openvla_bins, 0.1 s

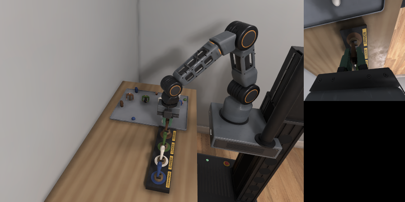R 72 94 859, -3 81 58, 98 14 -14, 16. Base. Camera 683, 3 -81 -58

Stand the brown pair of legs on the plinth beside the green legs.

128 130 129 128 128 128 1 128 128 128
